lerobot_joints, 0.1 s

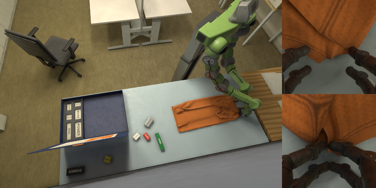R joints -15 27 14 50 153 99 34, 623 -41 18, 14 10 -98, -64 77 -2, 0, tips 18 -9 144, 18 6 143, -18 5 142, -18 -5 142. L joints -27 -4 37 67 34 -126 45, 471 52 25, 6 16 -98, -91 41 2, 57, tips 18 36 147, 18 -37 147, -18 -37 147, -18 37 147. Torso joints 720. Base. Camera 243 -1117 1459, -29 31 -91, 69 72 2
{"right_j1.pos": -14.6, "right_j2.pos": 27.3, "right_j3.pos": 14.5, "right_j4.pos": 49.8, "right_j5.pos": 153.3, "right_j6.pos": 98.6, "right_j7.pos": 34.2, "right_grip.pos": 0, "right_thumb_x.pos": 18.3, "right_thumb_y.pos": -9.2, "right_thumb_z.pos": 143.9, "right_index_x.pos": 18.4, "right_index_y.pos": 6.5, "right_index_z.pos": 142.9, "right_middle_x.pos": -18.4, "right_middle_y.pos": 4.8, "right_middle_z.pos": 142.4, "right_ring_x.pos": -18.4, "right_ring_y.pos": -4.6, "right_ring_z.pos": 142.5, "left_j1.pos": -26.6, "left_j2.pos": -3.6, "left_j3.pos": 36.8, "left_j4.pos": 66.7, "left_j5.pos": 34.3, "left_j6.pos": -125.9, "left_j7.pos": 44.7, "left_grip.pos": 45, "left_thumb_x.pos": 18.4, "left_thumb_y.pos": 36.4, "left_thumb_z.pos": 146.9, "left_index_x.pos": 18.4, "left_index_y.pos": -37.0, "left_index_z.pos": 147.0, "left_middle_x.pos": -18.4, "left_middle_y.pos": -37.1, "left_middle_z.pos": 147.1, "left_ring_x.pos": -18.4, "left_ring_y.pos": 36.9, "left_ring_z.pos": 147.0, "t1.pos": 719.5, "forward.pos": 0.0, "left.pos": 0.0, "turn_left.pos": 0.0}

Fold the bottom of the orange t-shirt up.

{"right_j1.pos": -14.6, "right_j2.pos": 27.3, "right_j3.pos": 14.5, "right_j4.pos": 49.8, "right_j5.pos": 153.3, "right_j6.pos": 98.6, "right_j7.pos": 34.2, "right_grip.pos": 0, "right_thumb_x.pos": 18.3, "right_thumb_y.pos": 14.8, "right_thumb_z.pos": 129.9, "right_index_x.pos": 18.4, "right_index_y.pos": -25.5, "right_index_z.pos": 121.8, "right_middle_x.pos": -18.4, "right_middle_y.pos": -24.9, "right_middle_z.pos": 123.0, "right_ring_x.pos": -18.4, "right_ring_y.pos": 25.5, "right_ring_z.pos": 122.2, "left_j1.pos": -27.0, "left_j2.pos": -4.2, "left_j3.pos": 37.0, "left_j4.pos": 67.0, "left_j5.pos": 34.3, "left_j6.pos": -125.9, "left_j7.pos": 45.1, "left_grip.pos": 46, "left_thumb_x.pos": 18.4, "left_thumb_y.pos": 36.6, "left_thumb_z.pos": 146.9, "left_index_x.pos": 18.4, "left_index_y.pos": -37.3, "left_index_z.pos": 147.0, "left_middle_x.pos": -18.4, "left_middle_y.pos": -37.4, "left_middle_z.pos": 147.1, "left_ring_x.pos": -18.4, "left_ring_y.pos": 37.3, "left_ring_z.pos": 147.1, "t1.pos": 719.5, "forward.pos": -0.1, "left.pos": 0.0, "turn_left.pos": 0.0}
